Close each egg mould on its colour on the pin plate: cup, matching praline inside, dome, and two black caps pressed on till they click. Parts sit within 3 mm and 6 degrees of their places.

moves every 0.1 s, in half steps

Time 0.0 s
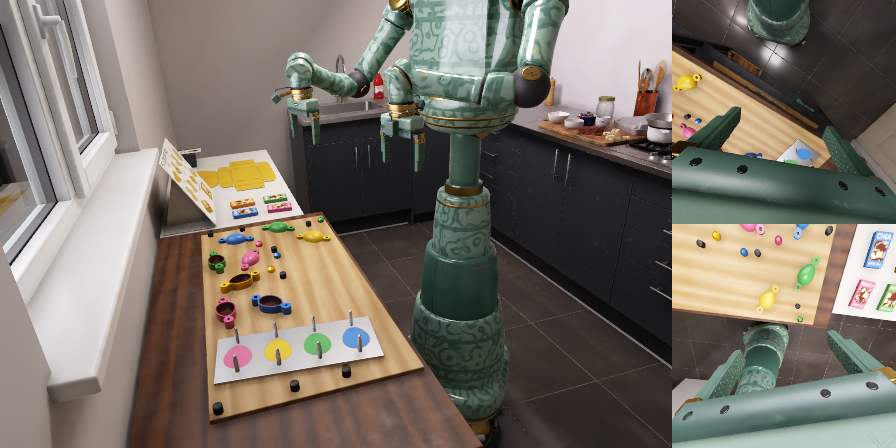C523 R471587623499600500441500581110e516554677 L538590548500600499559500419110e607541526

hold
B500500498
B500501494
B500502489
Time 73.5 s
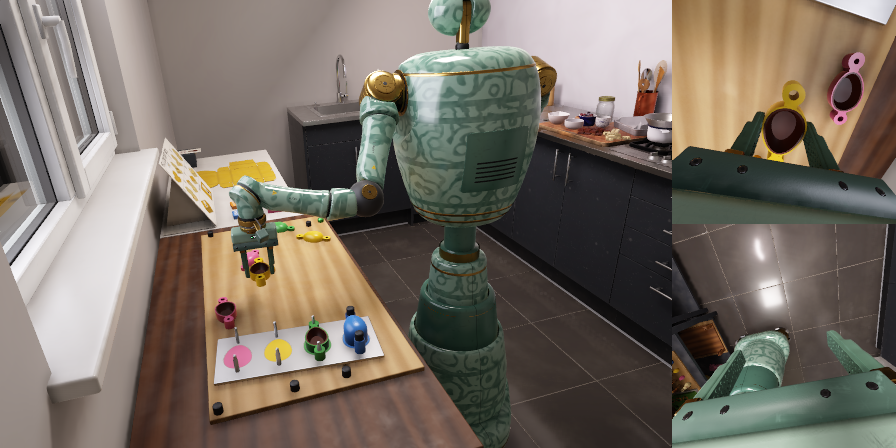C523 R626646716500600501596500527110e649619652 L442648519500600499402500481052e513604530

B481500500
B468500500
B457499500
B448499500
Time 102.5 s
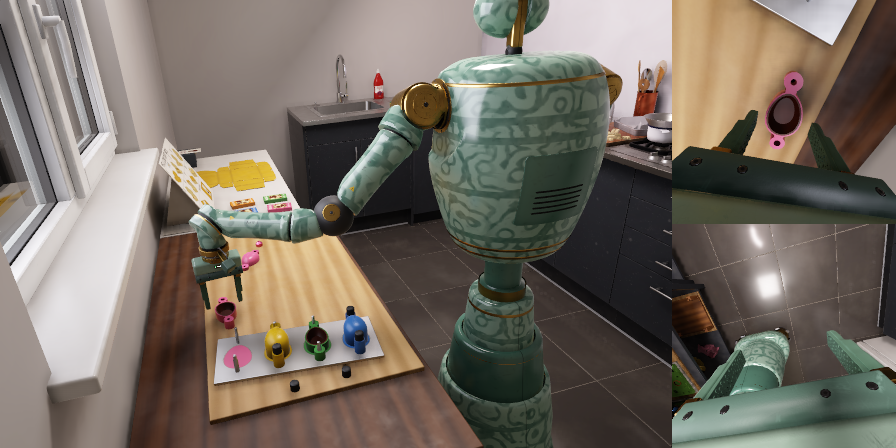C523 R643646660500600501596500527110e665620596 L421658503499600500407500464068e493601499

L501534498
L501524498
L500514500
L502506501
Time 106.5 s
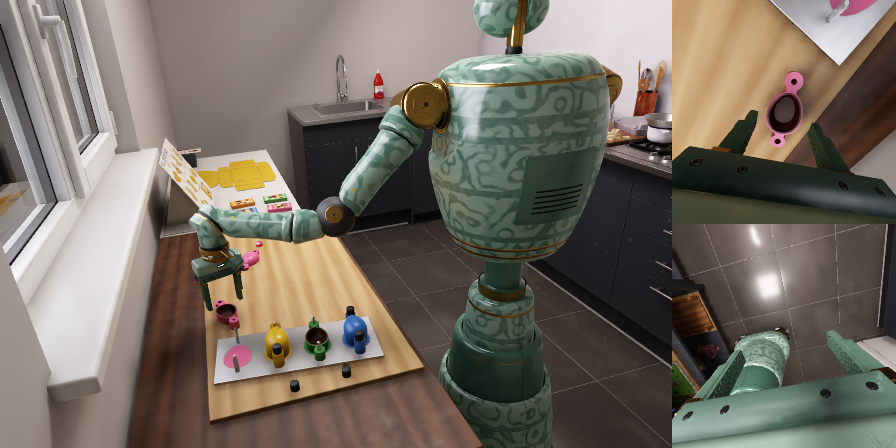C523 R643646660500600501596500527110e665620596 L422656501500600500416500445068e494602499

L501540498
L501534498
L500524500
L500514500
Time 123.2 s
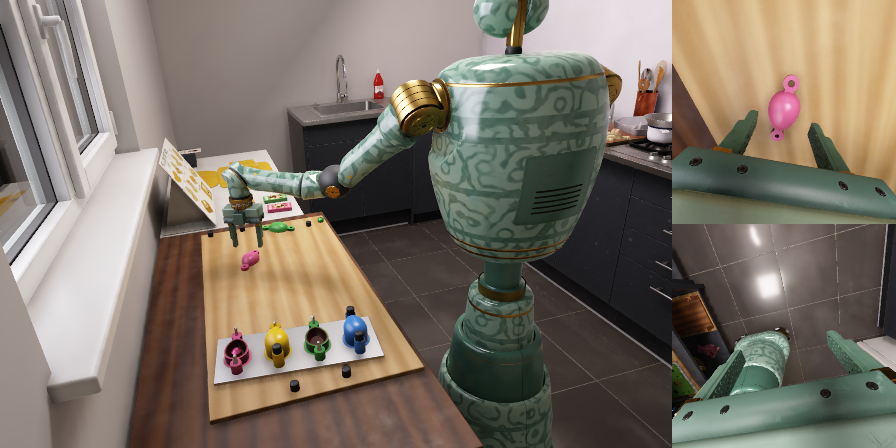C523 R643646660500600501596500527110e665620596 L424653575500600499599500484068e495601559

hold
hold
hold
L503514499500502500500
L503528499
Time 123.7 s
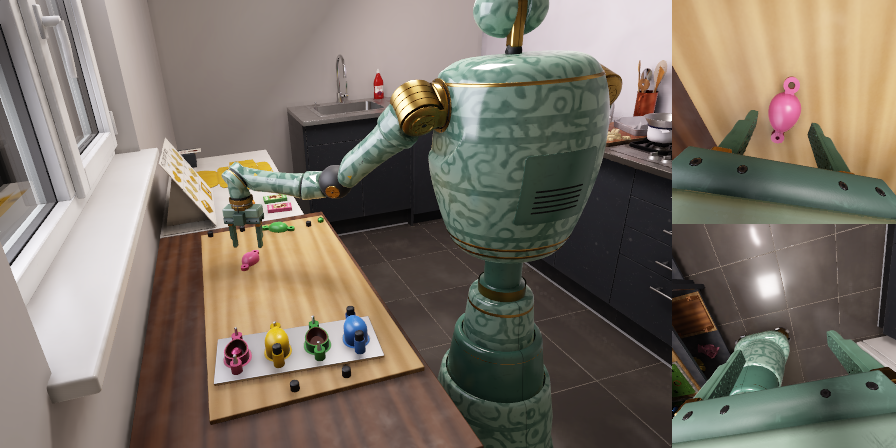C523 R643646660500600501596500527110e665620596 L424654575500600500599500484068e495602559

L501536498
L499540497
L501534498
L500526500
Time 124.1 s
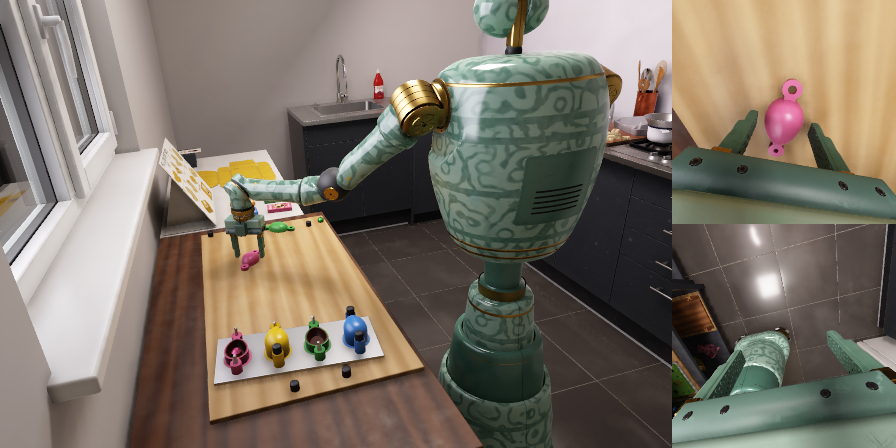C523 R643646660500600501596500527110e665620596 L424662575500600499599500483068e494602556

L500516500
L501506498
hold
hold
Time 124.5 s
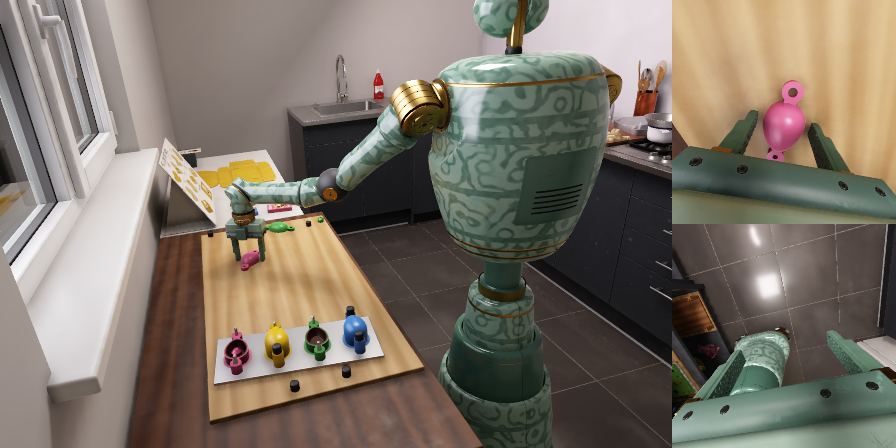C523 R643646660500600501596500527110e665620596 L424666575500600500599500483068e493602555

hold
L500500500500500500480
hold
hold
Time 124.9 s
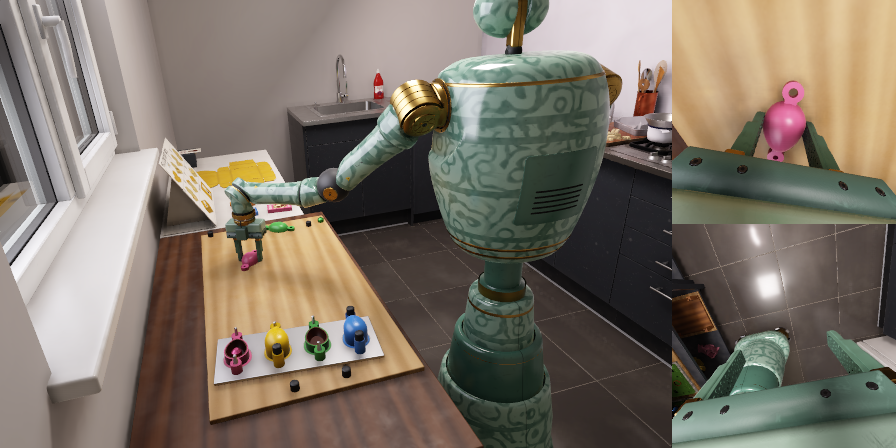C523 R643646660500600501596500527110e665620596 L424666575500600500599500483051e493602555

hold
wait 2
L500478500
L500454496501502498500
L502430478501514498500
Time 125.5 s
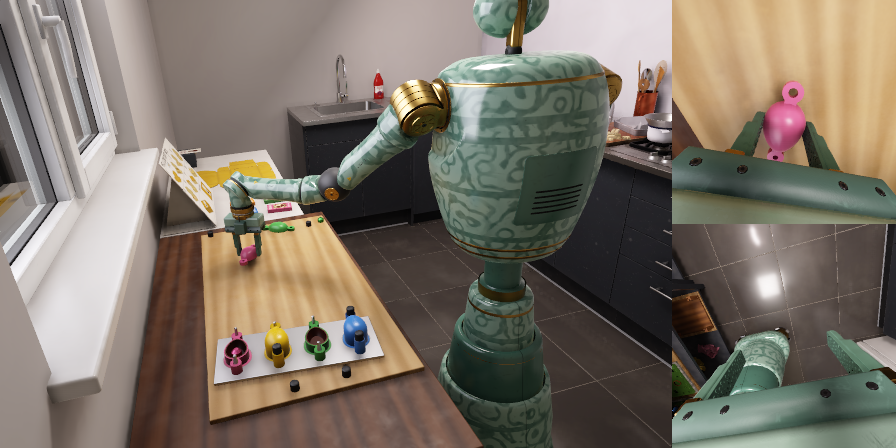C523 R643646660500600501596500527110e665620596 L424659574500600500598500481051e494602557

L504416453500532500500
L508438413500558500500e511522476
L514472378499582497500e507534440
L514490359499594497500e506536421
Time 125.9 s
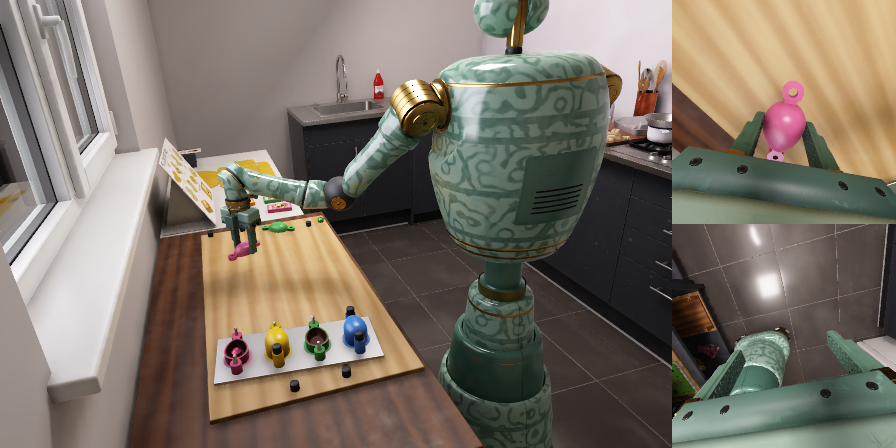C523 R643646660500600501596500527110e665620596 L426648557500600501583501444051e497607552

L516496356499598497500e506532409
L516498356498598499500e507524400
L514498355498598499500e508516391
L514500355500598500500
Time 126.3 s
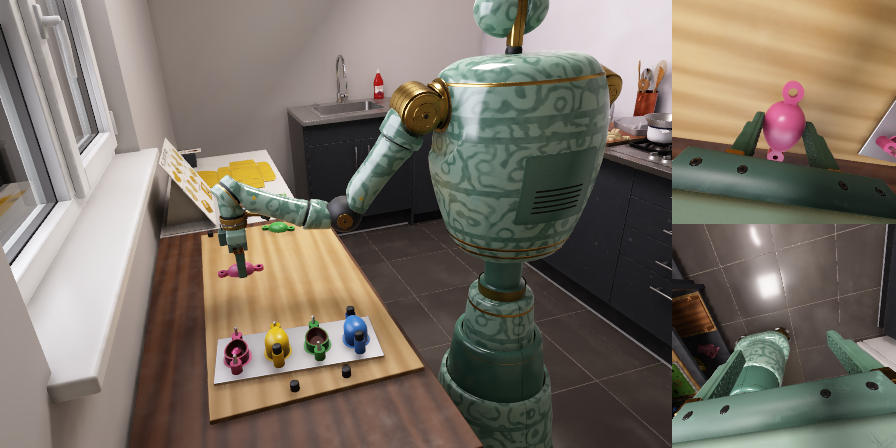C523 R643646660500600501596500527110e665619596 L429648526500600500521500402051e499613530

L515500358500596500500
L515498360498596499500
L515496358498596499500
L515498358500596500500
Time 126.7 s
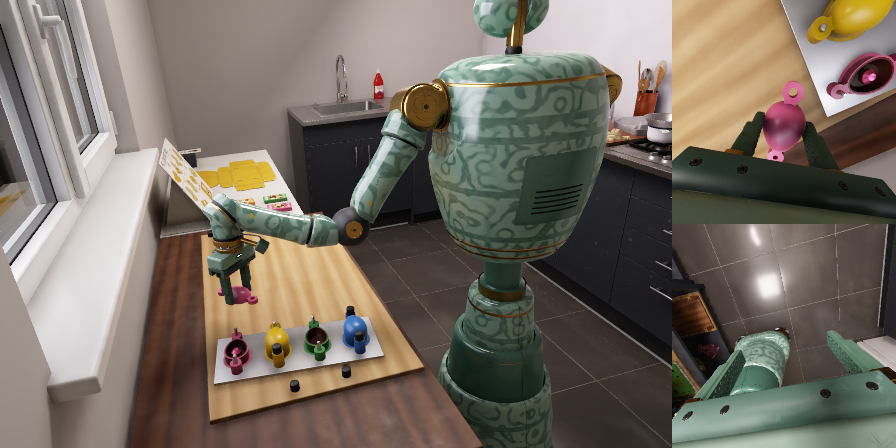C523 R643646660500600501596500527110e665620596 L433648494501600500449500414051e503611503

L514498359500596500500
L515504365500594500500
L515510377499586502500
L508512413499560502500
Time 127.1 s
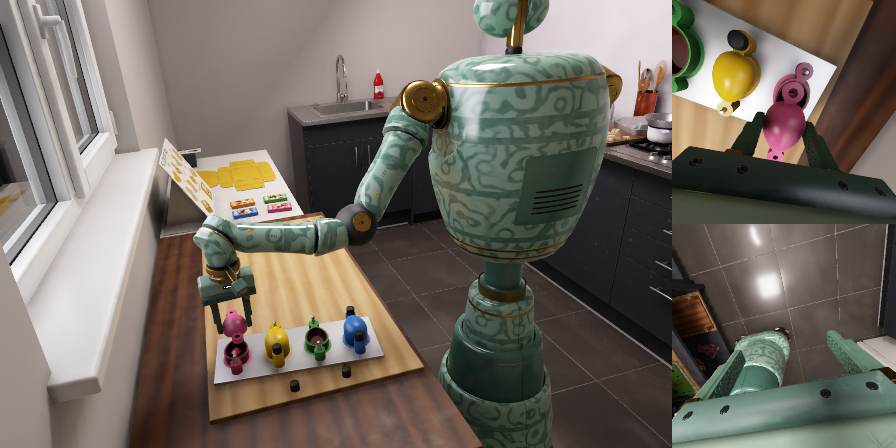C523 R643646660500600501596500527110e665620596 L437650462500600500404501472051e506601484

L505510451497532501500
L503508481497514501500
hold
hold
hold
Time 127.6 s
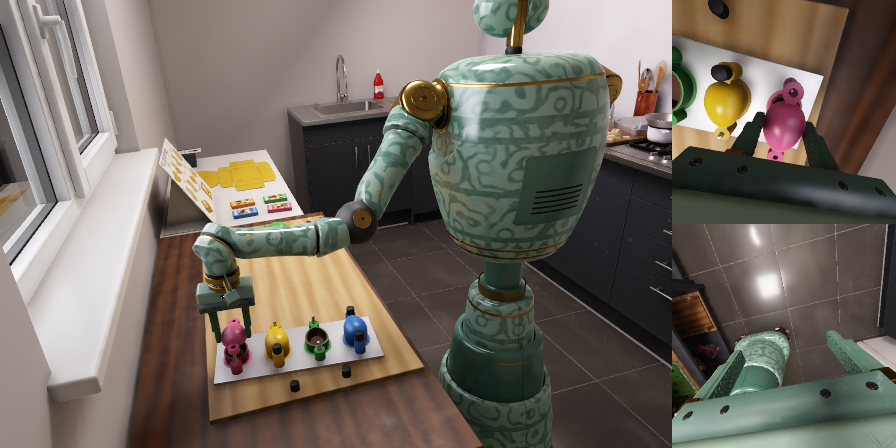C523 R643646660500600501596500527110e665620596 L437651458500600499402500482051e506598481

hold
hold
L501500503
hold
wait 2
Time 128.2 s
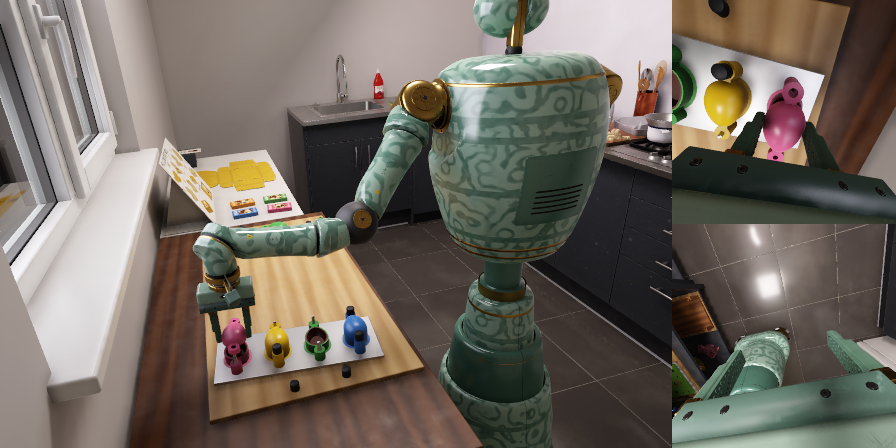C523 R643646660500600501596500527110e665620596 L437651459500600499402500482051e506599481

L500506500500502500500
L500514500500504500500
L500514500
L500512500
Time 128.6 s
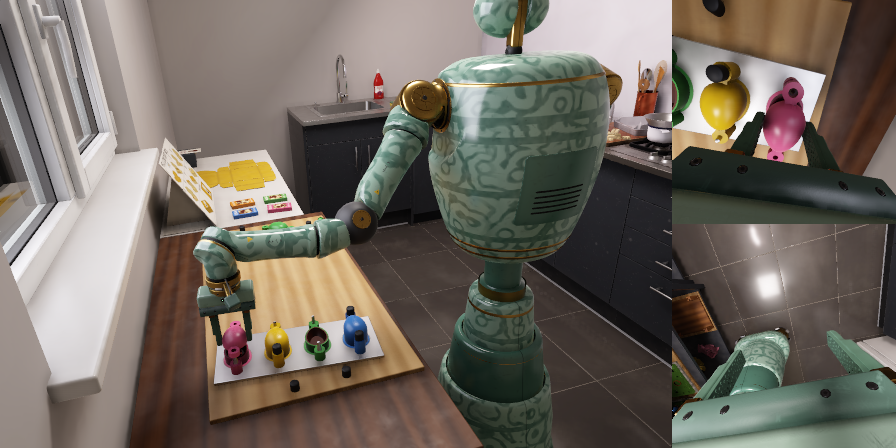C523 R643646660500600501596500527110e665620596 L437653459500600499401500484051e506599481

L500514500
L500516500
L500516500
L500514500
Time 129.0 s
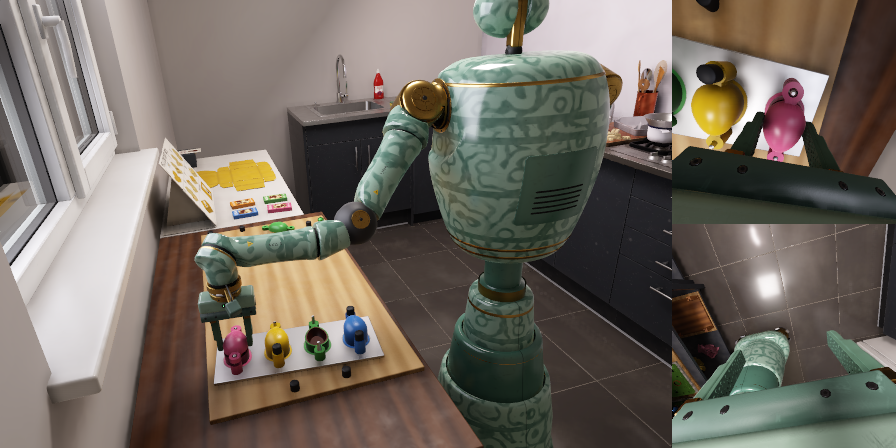C523 R643646660500600501596500527110e665620596 L437657459500600500401500484051e505599482

L500510500
hold
L500500500
hold
hold
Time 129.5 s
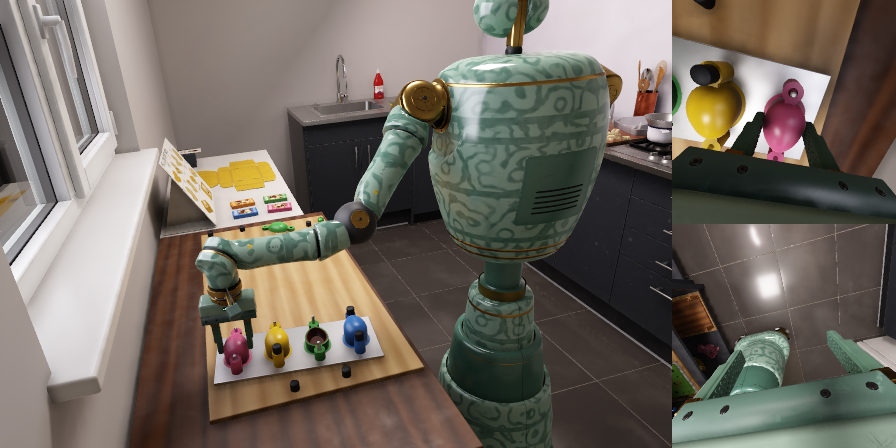C523 R643646660500600501596500527110e665620596 L437658459500600499401500484051e505599482

L500500500500500500511
hold
hold
hold
L501488498
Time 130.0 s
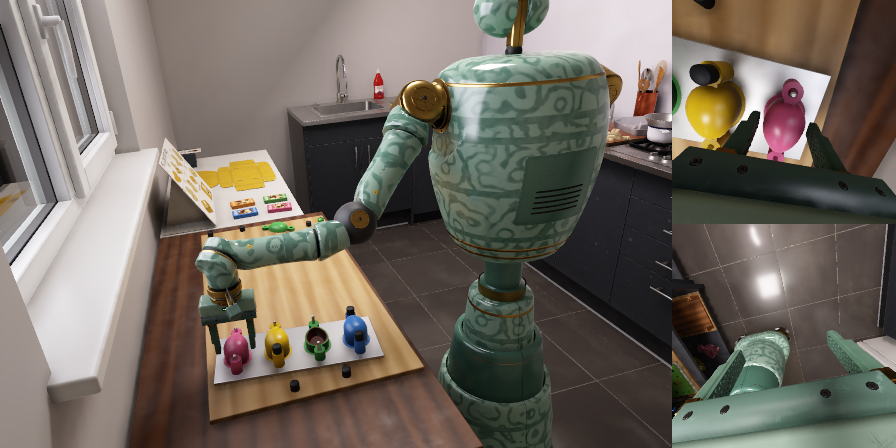C523 R643646660500600501596500527110e665620596 L437659459500600499401500484062e505599482

L503470499
L504456498498490499497
L509450494497472498500e504502500
L516462489494450498496e504508505
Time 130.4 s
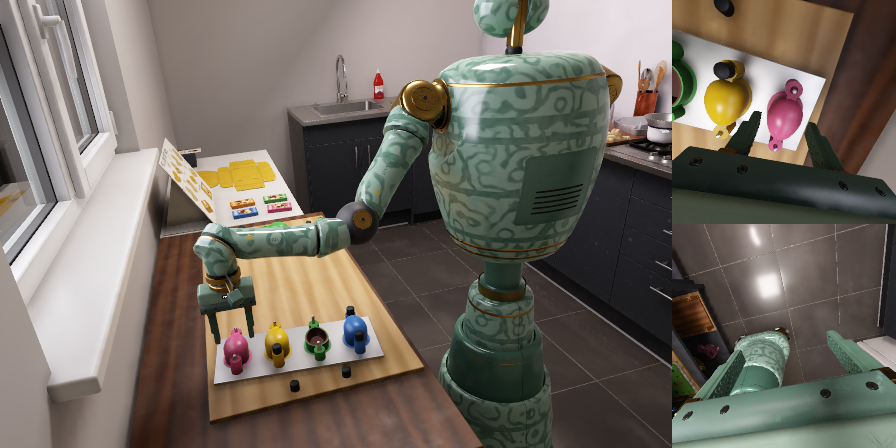C523 R643646660500600501596500527110e665620596 L437651458500600498403500478059e506599481

L525484483490426496500e505510508
L529496481488410492495e498508511
L531500477490406489500e490504512
L531500477491404487495
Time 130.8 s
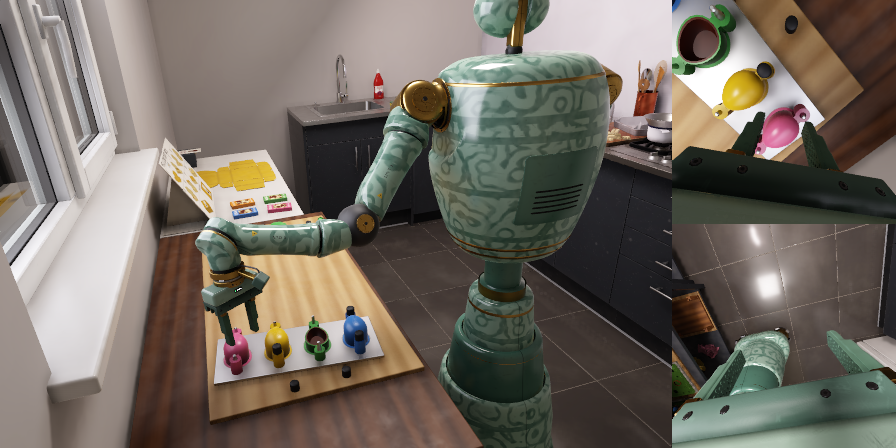C523 R643646660500600501596500527110e664620596 L444648454509599494438500421050e506601484

L530500479492404486500
L530500479494404487495
L530498479497406486500
L533498478501406487495
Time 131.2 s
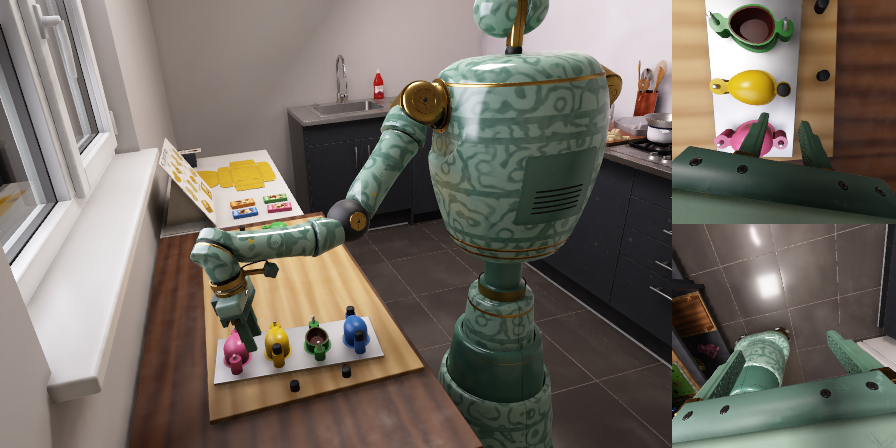C523 R643646660500600501596500527110e665620596 L451648449522598502507500400040e501598485

L533498478503404488500
L531498477504404486500
L530500479508406488500e504464464
L530500479510406492500e528474452
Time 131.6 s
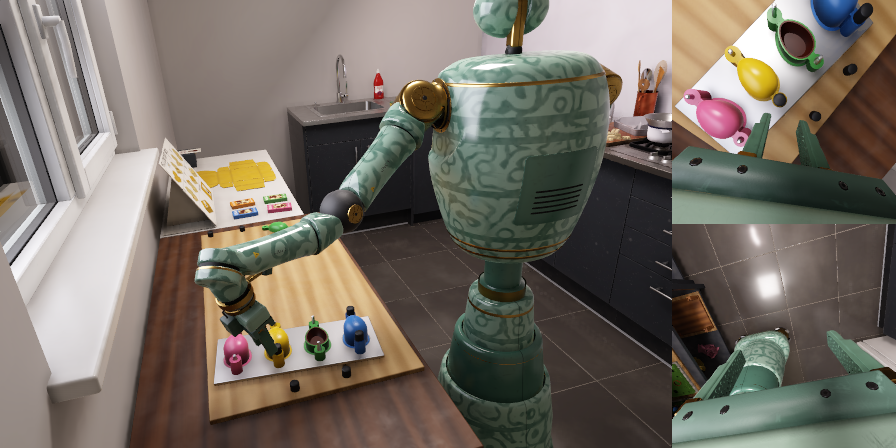C523 R643646660500600501596500527110e664619596 L458648445522594524572501431035e499590479

L531498477512406493500e545484448
L532498475513404494497e560496455
L531498477514404497500e576514463
L530506479513408501500e582534479
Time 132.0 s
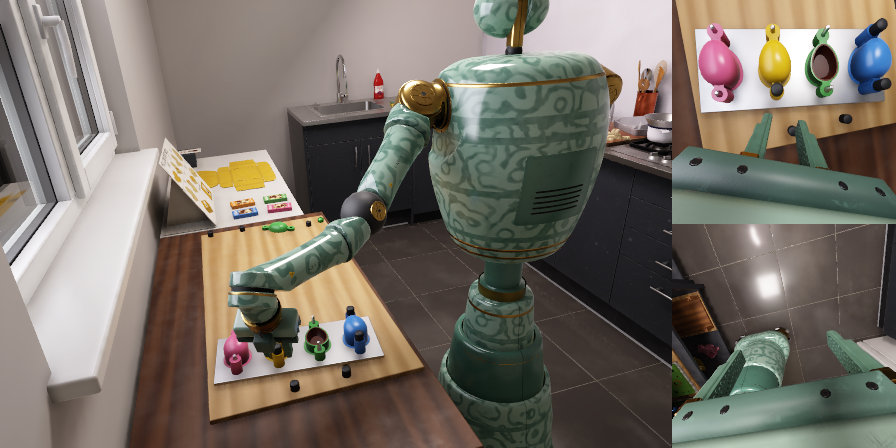C523 R643646660500600501596500527110e665620596 L464648440501590543600500498032e512590470

L529516481512412503500
L524520485511428502500e573540501
L515518491506456502500e549524501
L508512495503478502500
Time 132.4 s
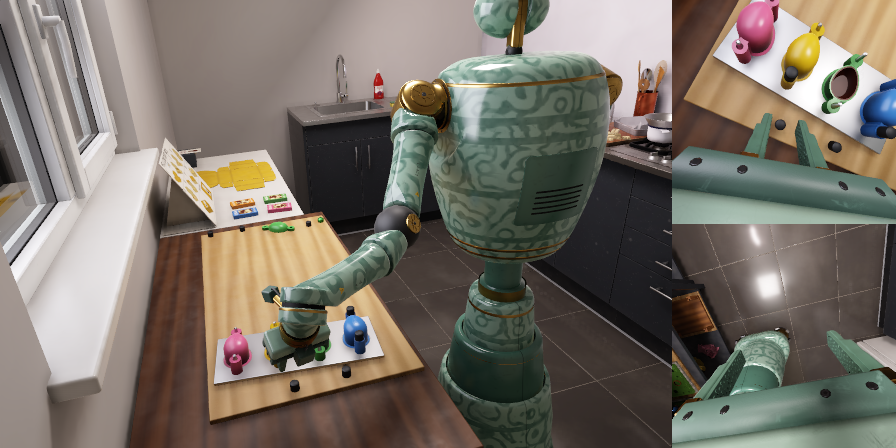C523 R643646660500600501596500527110e665620596 L470652436477587543588500548032e527598469

hold
hold
hold
hold
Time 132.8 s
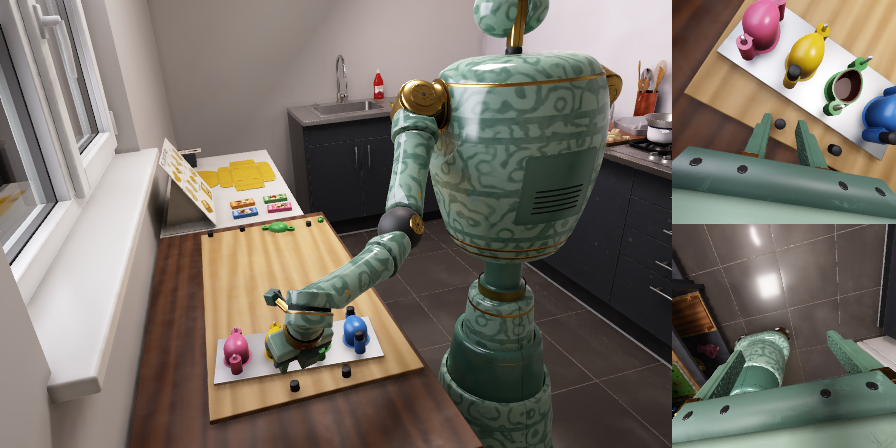C523 R643646660500600501596500527110e665620596 L470652436474587543586500551032e528598469

L500514500
L497530501
L497540501499500502500
L500542500
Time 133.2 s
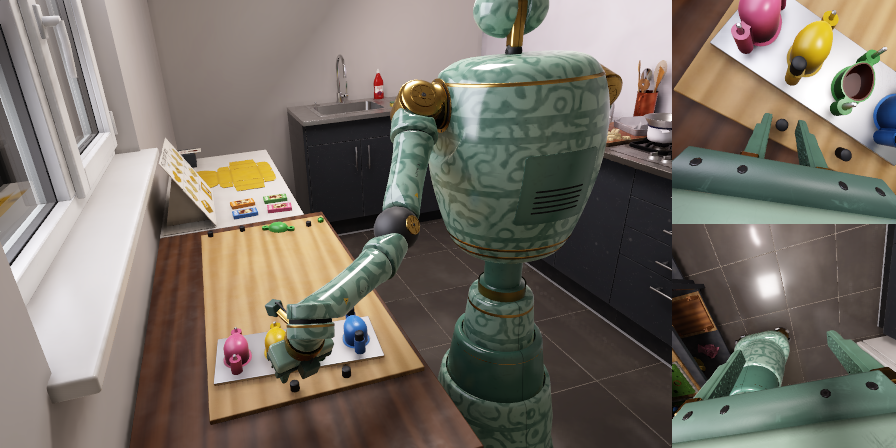C523 R643646660500600501596500527110e665620596 L469659436474586543586500551032e526598470

L500536500
L500526500498500499500
L501516498
hold
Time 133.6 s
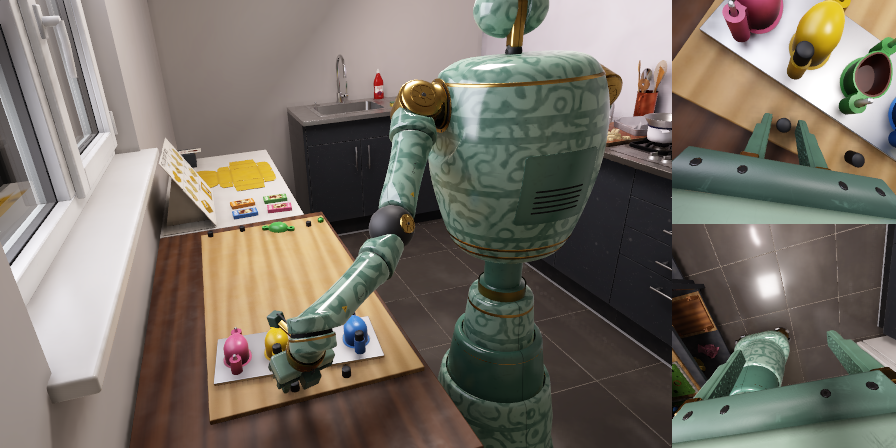C523 R643646660500600501596500527110e665620596 L469665436474587543586500551032e524597470

L498500499
L498500499500500500475
L500500500
hold
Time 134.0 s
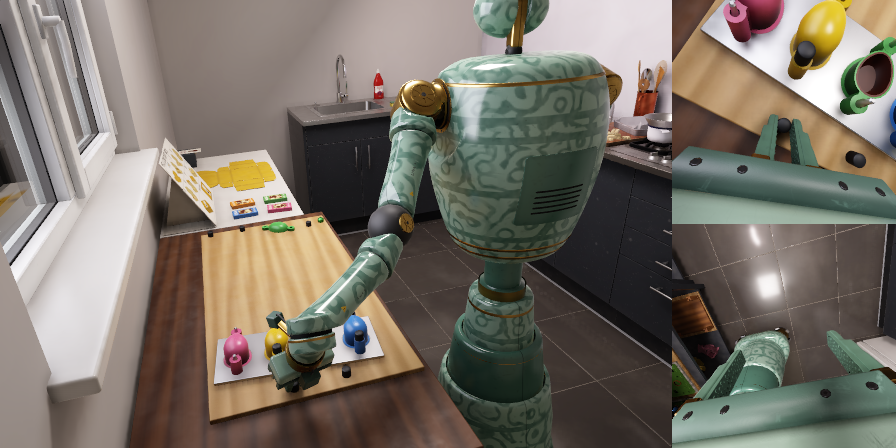C523 R643646660500600501596500527110e665620596 L469665436474587543586500551018e523597470

hold
hold
hold
L500480500
L497456501
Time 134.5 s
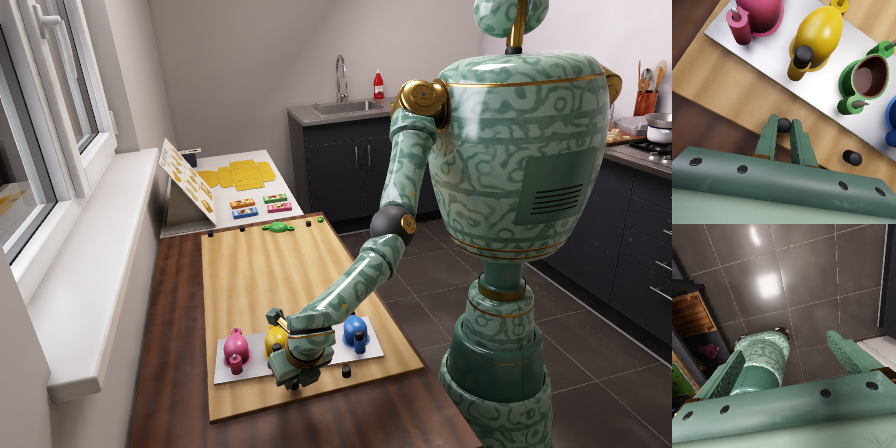C523 R643646660500600501596500527110e665620596 L469662436474587542586500551018e524598470

L483430508502496501500
L462416519502494501500e501504503
L430440531503490499500e470498510
L400474541503486499500
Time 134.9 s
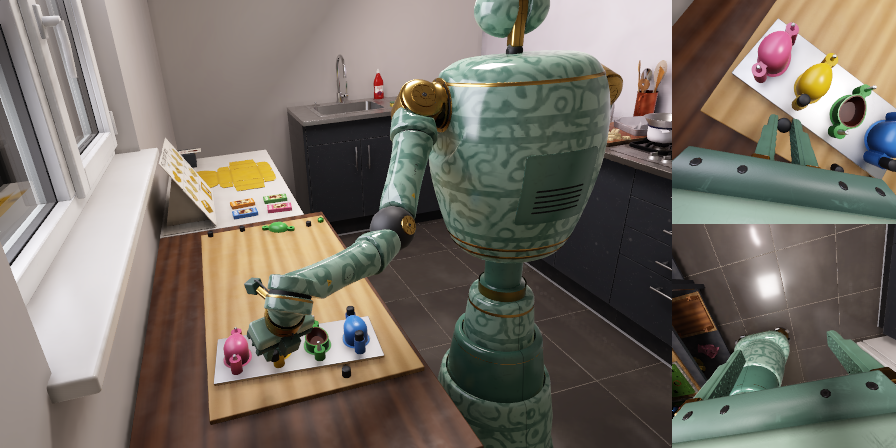C523 R643646660500600501596500527110e664619596 L458648441472586542582500557018e524598471

L391500544500486500500
L400510541499486502500
L431512530499490502500
L461510516499494502500
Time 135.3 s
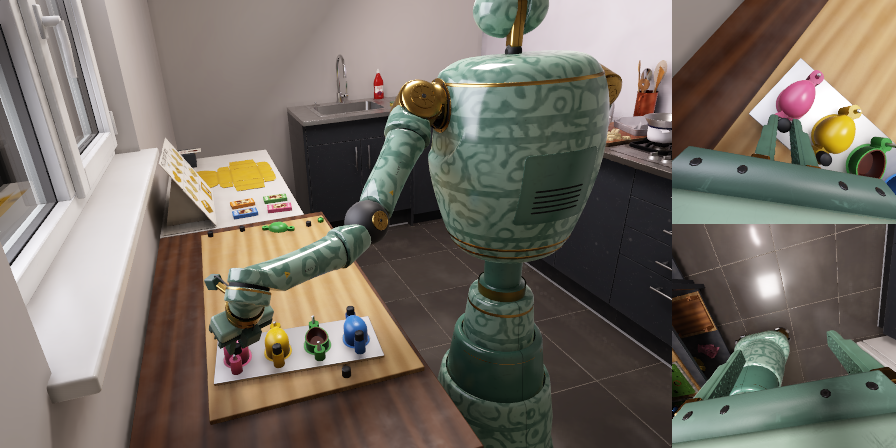C523 R643646660500600501596500527110e664620596 L440649448469587539578500563018e511596475

L485506505
hold
hold
L500504500
L500510500
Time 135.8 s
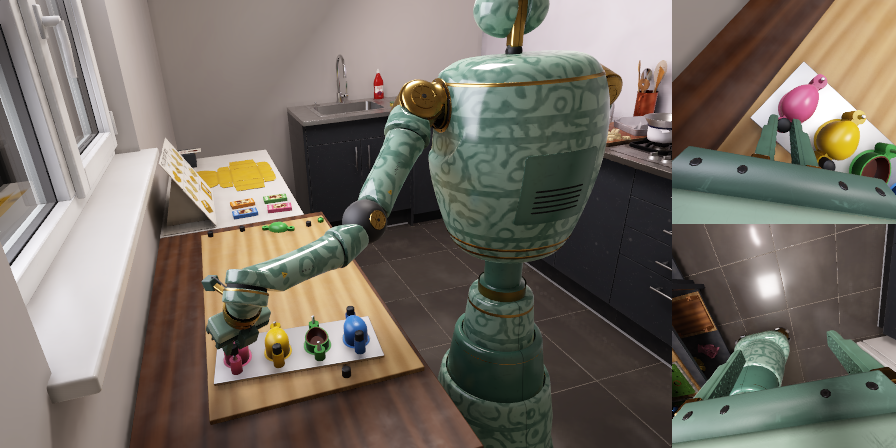C523 R643646660500600501596500527110e664620596 L438650449468586539577500564018e510595475

L500512500
L500510500
L500512500
L500514500
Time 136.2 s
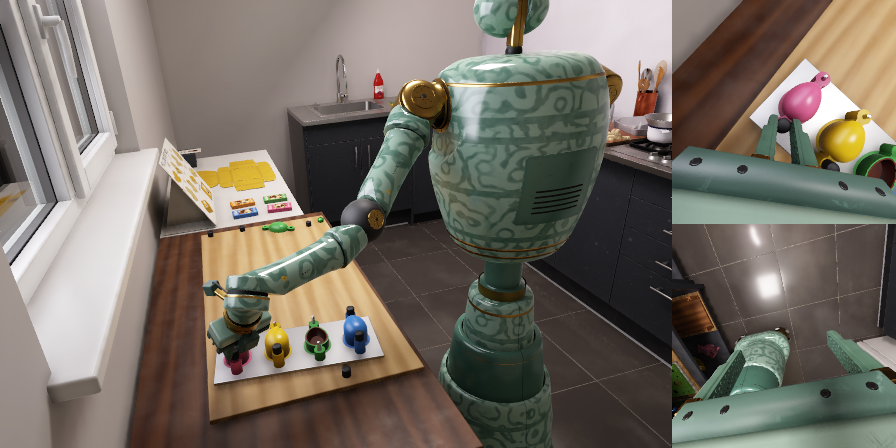C523 R643646660500600501596500527110e664620596 L438653449468586539577500564018e509595476

L501516498
L501520498
L501524498
L501528498
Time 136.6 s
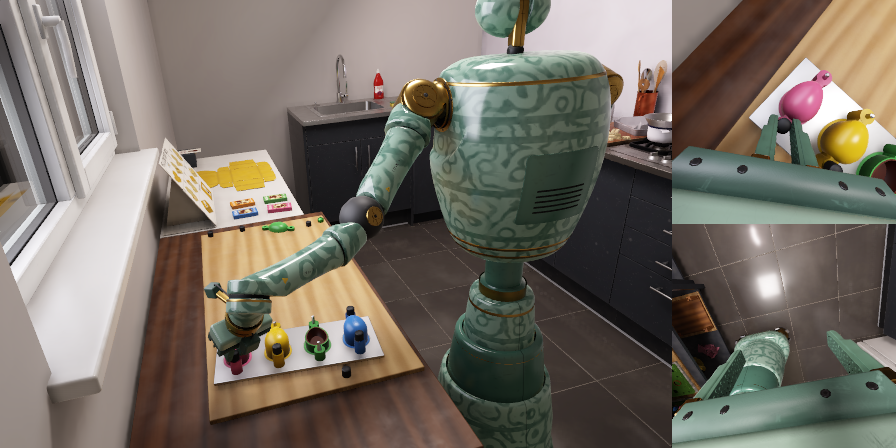C523 R643646660500600501596500527110e664619596 L438654449467586539577501564018e508594475

hold
hold
hold
L500512500
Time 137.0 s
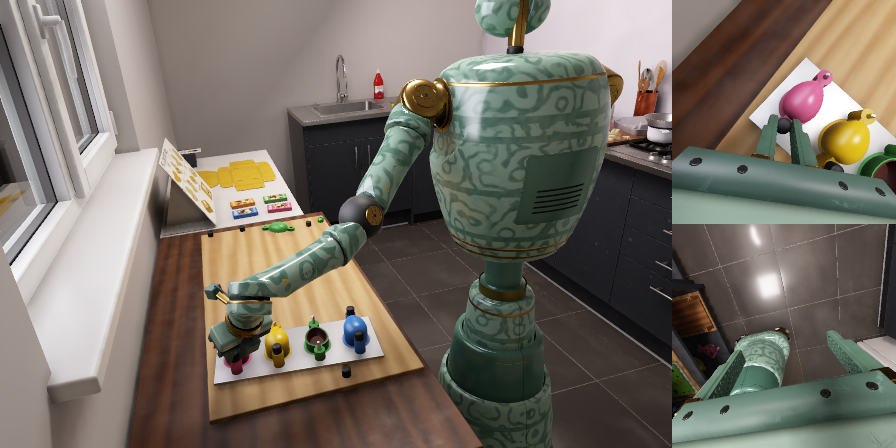C523 R643646660500600500596500527110e664620596 L438655449466585539577501564018e508594475

L500502500498498496510
L500500500498498496508
L500500500498500499500
hold
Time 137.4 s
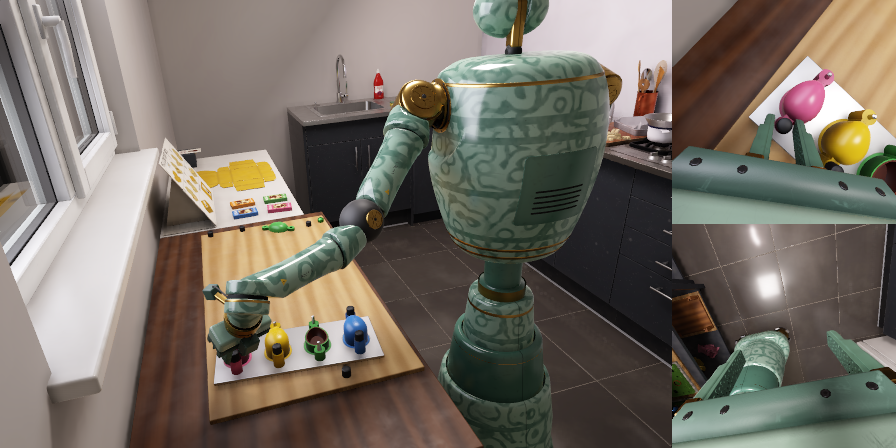C523 R643646660500600501596500527110e664620596 L438655449468587538576500564026e509595476

L502494501
L506482499501502498500
L515470498501508498503
L548468495501522498500
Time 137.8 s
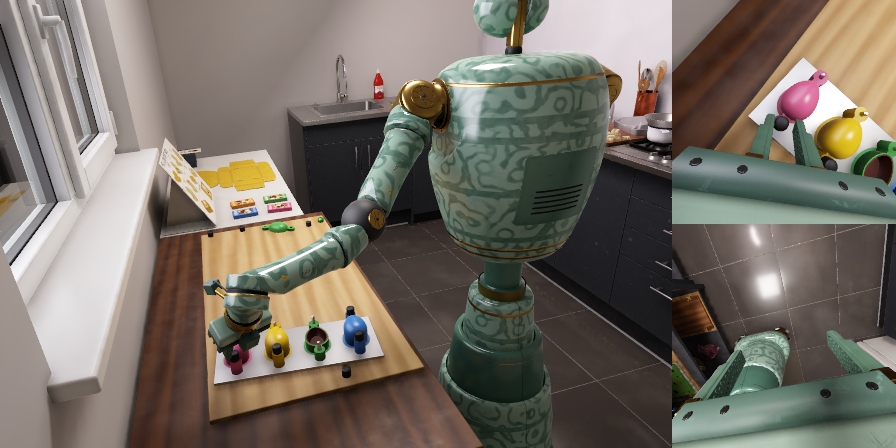C523 R643646660500600501596500527110e665620596 L439651449469587539578500562028e510595475

L585474493501538498503e541514488
L611486490500552500500
L628496489498560499500
L633500488499562497500
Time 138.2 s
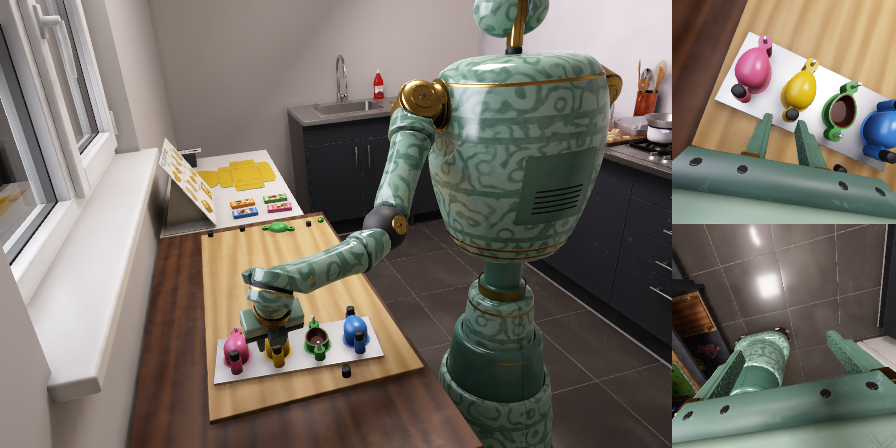C523 R643646660500600501596500527110e665620596 L462648447485587546595500530031e523599472

L631502488501562498500e581490469
L628510489501560498500e585482467
L618520490501556498500e575486479
L583520493501540498500
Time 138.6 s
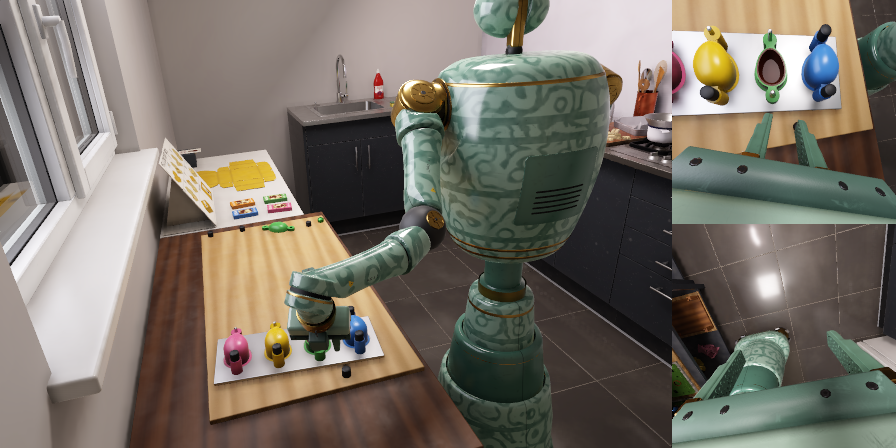C523 R643646660500600501596500527110e665620596 L490650445507588547599500486031e540597466

L547514497501522498500
L520508498
L506502499
hold
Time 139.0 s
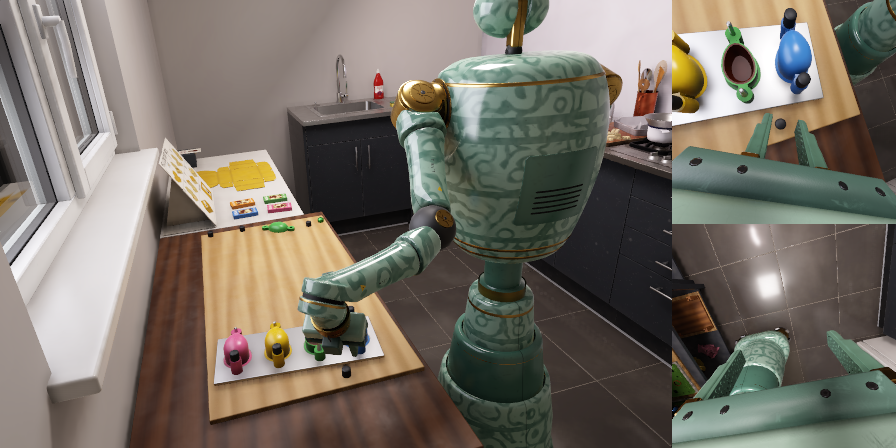C523 R643646660500600501596500527110e665620596 L496652444512588547597499476031e543597466

hold
L500514500502500501500
L500530500504500500500
L499540502
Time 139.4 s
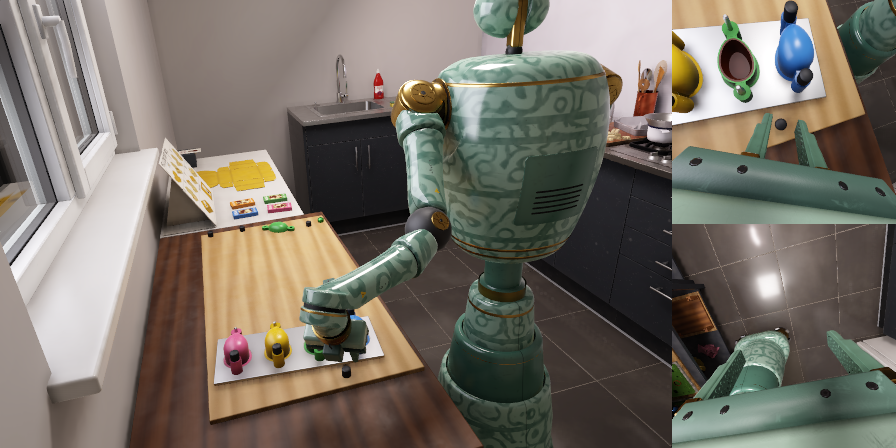C523 R643646660500600501596500527110e665620596 L496657444512587549597500476031e541598467

L499544502
L500538500
L500528500e484514514
L501516498e491510511
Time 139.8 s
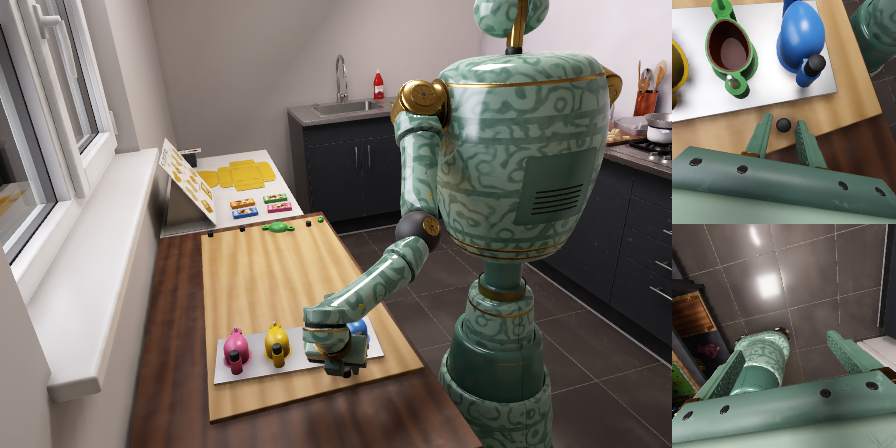C523 R643646660500600501596500527110e665620596 L496664445512586549597500476031e537601470

L500506500
L500502500
hold
hold
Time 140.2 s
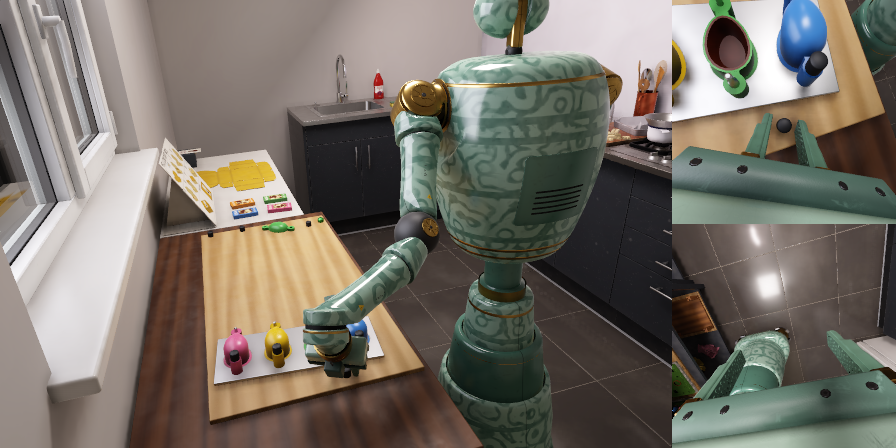C523 R643646660500600501596500527110e665620596 L496665445512587549597500476031e536602471

L500498500500500500476
hold
hold
hold
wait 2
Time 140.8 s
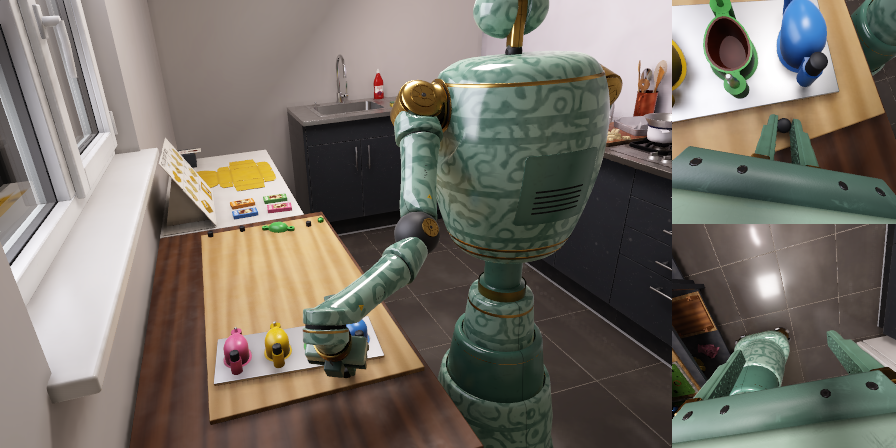C523 R643646660500600501596500527110e665620596 L496665445512587549597500476018e536602471

L501482498
L500458500500504500500
L487430506500514500500e522464469
L471414512500528500500
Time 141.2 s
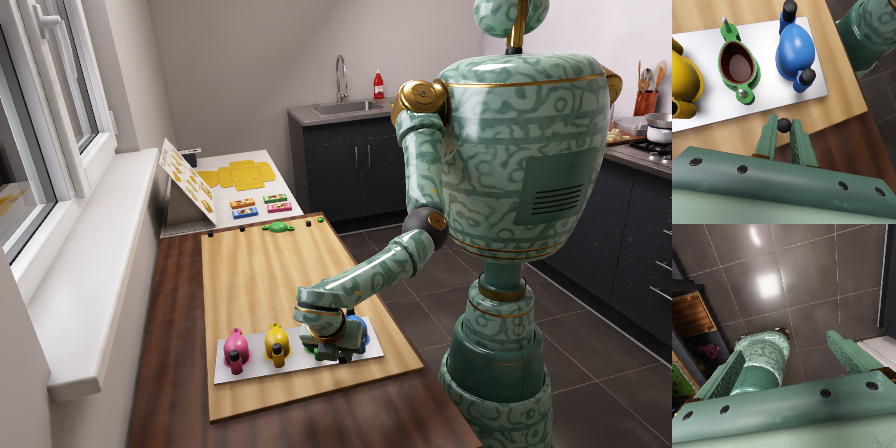C523 R643646660500600501596500527110e665620596 L494653445516587546595500469018e540598467

L449438524503554499500
L428474535503576499500e415462488
L414492538501586498500e396470507
L414498538500588500500e394478521
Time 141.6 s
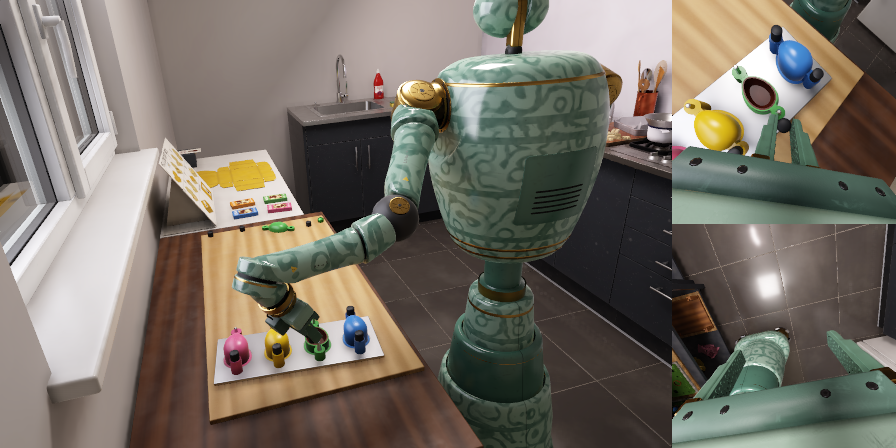C523 R643646660500600501596500527110e664619596 L478648453539586531562500422018e525589464

L416498539500588500500e400482531
L417498537500588500500e407488542
L415500536499588502500e418490547
L414500538499588502500e429496552
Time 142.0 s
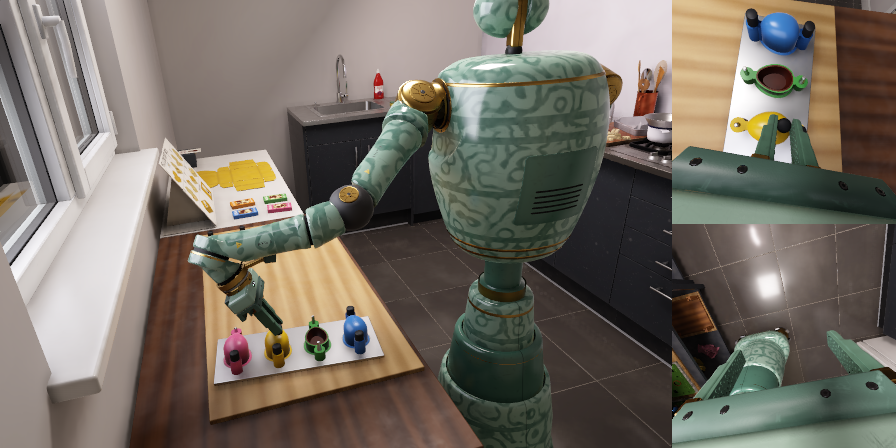C523 R643646660500600501596500527110e665620596 L459647461550586499498500400018e503586473

L416500539502588501500
L417502537502586501500
L420506537500584500500
L426512534500578500500
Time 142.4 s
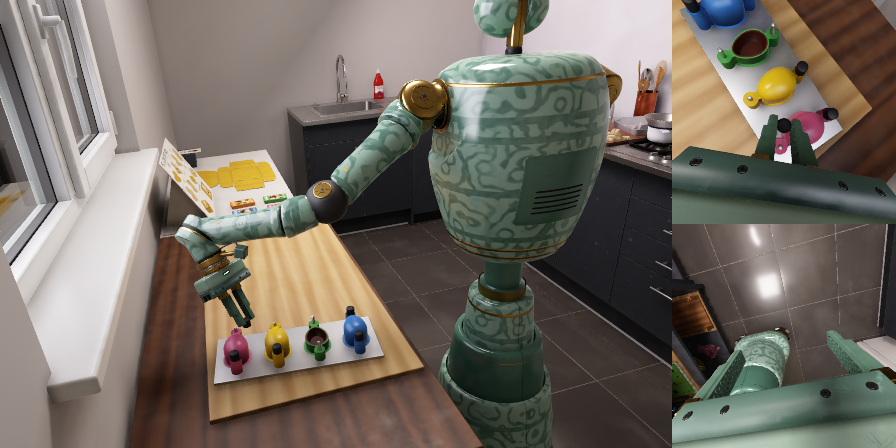C523 R643646660500600501596500527110e665620596 L440648469540586469438500422018e491587486

L450514523502554501500
L473512513502530501500
L491508504501512503500
L497502501
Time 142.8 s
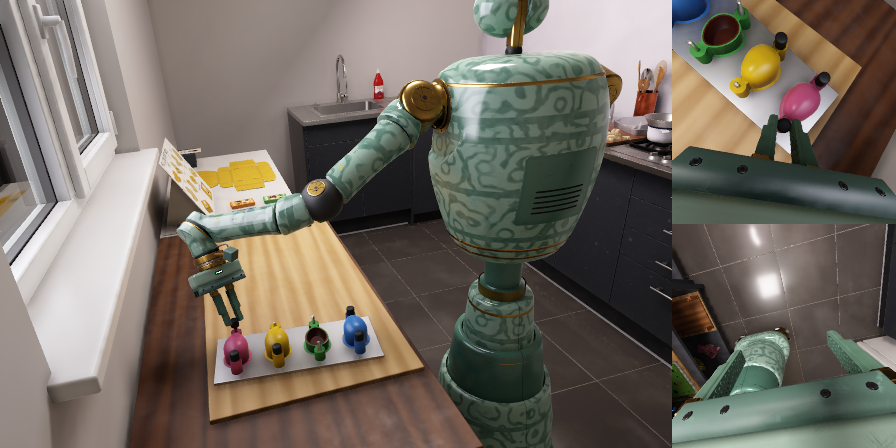C523 R643646660500600501596500527110e665620596 L435650471532587461423500436018e488588489

hold
hold
L503502499501500498500
L503504499
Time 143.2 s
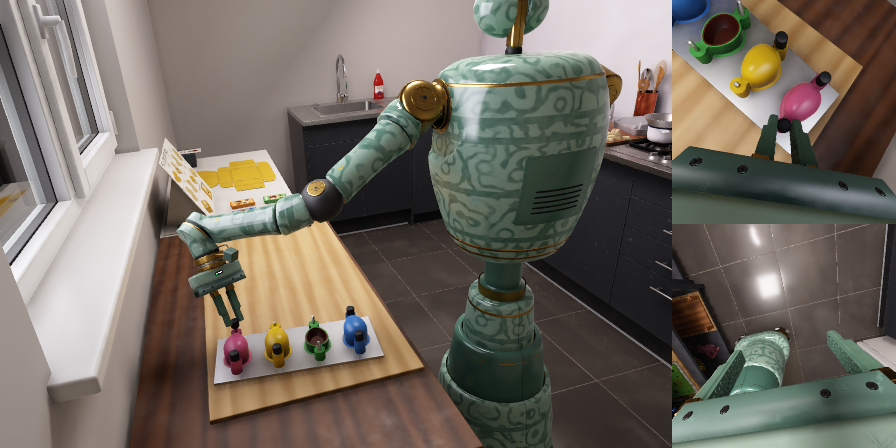C523 R643646660500600501596500527110e665620596 L435651471532587462423500436018e488588490

L502508501
L500510500
L501512498
L500514500
